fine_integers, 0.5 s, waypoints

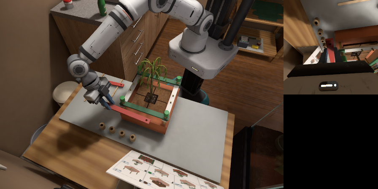R 701 9 177, -15 39 -91, -93 -36 0, 21. Camera 857 387 797, -39 -42 -82, -72 70 -1
70055,948,17710,-23573,16107,5123,2124

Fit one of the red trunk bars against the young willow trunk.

63795,4720,23360,-23929,15640,5314,0
